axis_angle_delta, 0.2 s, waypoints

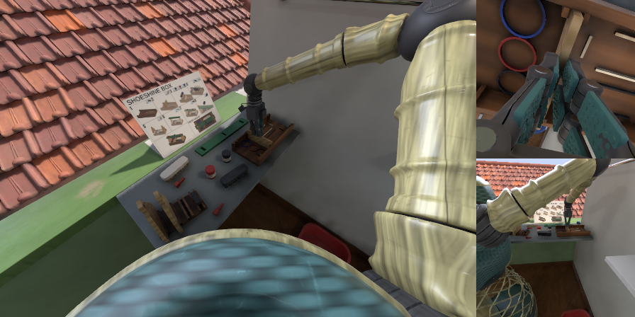R 757 -131 85, -13 -14 -98, 74 -68 0, 7. Base. Camera 128 -4 609, 66 -3 -75, -5 -100 0

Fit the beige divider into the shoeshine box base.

position: 0.0 0.1 0.0; gripper: 2.2
base: 0.0 0.0 0.0
